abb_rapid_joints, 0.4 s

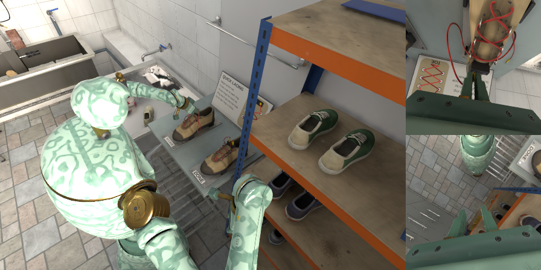R joints 121 96 -88 132 -126 150 -154, 235 -423 288, -12 12 -99, 71 71 0, 34. L joints 68 51 -73 113 61 -84 89, 546 200 147, 65 0 -76, 0 100 1, 7. Torso joints 338. Base. Camera 29 -574 974, 39 54 -74, 80 -60 -2
T_ROB_R: MoveAbsJ [121.4,96.0,-88.3,132.2,-125.6,150.0,-153.6], vmax, fine, tool0;
T_ROB_R: g_MoveTo 34.0;
T_ROB_L: MoveAbsJ [67.7,50.7,-72.8,112.8,61.0,-84.3,89.1], vmax, fine, tool0;
T_ROB_L: g_MoveTo 6.8;
Set_torso [337.8];
Set_base [0.0,0.0,0.0];

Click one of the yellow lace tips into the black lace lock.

T_ROB_R: MoveAbsJ [121.5,95.7,-88.5,132.1,-125.1,149.6,-153.3], vmax, fine, tool0;
T_ROB_L: MoveAbsJ [67.2,50.6,-73.2,112.0,60.7,-83.7,88.6], vmax, fine, tool0;
T_ROB_L: g_MoveTo 0.0;
